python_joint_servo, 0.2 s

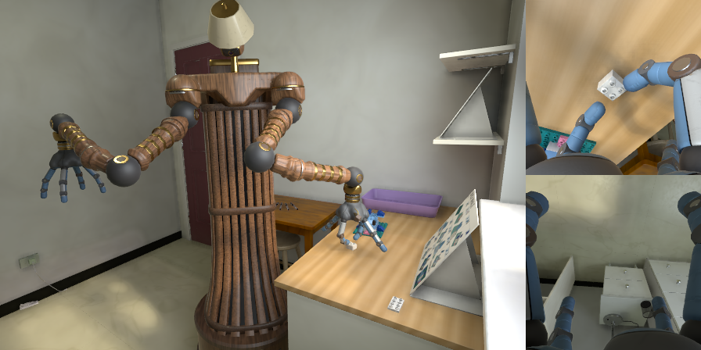R joints 17 64 75 123 -75 -115 -144, 230 -702 286, 0 0 -100, 98 17 0, 195, tips 0 -110 179, 109 0 179, 0 109 179, -109 0 179. L joints -29 72 124 130 -54 -77 14, 360 449 31, 0 0 -100, 57 -82 0, 40, tips 0 30 163, 145 0 159, 0 -30 163, -144 0 160. Torso joints 369. Base. Camera 1487 -11 566, -98 8 -20, 9 100 -4
right.servo_j([0.299, 1.125, 1.316, 2.154, -1.305, -2.014, -2.510])
right.gripper.move(0.195)
right.move_thumb(0.000, -0.110, 0.179)
right.move_index(0.109, 0.000, 0.179)
right.move_middle(0.000, 0.109, 0.179)
right.move_ring(-0.109, 0.000, 0.179)
left.servo_j([-0.511, 1.261, 2.170, 2.264, -0.937, -1.352, 0.250])
left.gripper.move(0.040)
left.move_thumb(0.000, 0.030, 0.163)
left.move_index(0.145, 0.000, 0.159)
left.move_middle(0.000, -0.030, 0.163)
left.move_ring(-0.144, 0.000, 0.160)
torso.move(0.369)
base.move(0.000, 0.000, 0.000)

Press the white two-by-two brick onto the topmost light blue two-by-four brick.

left.servo_j([-0.507, 1.260, 2.168, 2.263, -0.937, -1.353, 0.249])
left.gripper.move(0.041)
left.move_index(0.147, 0.000, 0.157)
left.move_ring(-0.147, 0.000, 0.156)
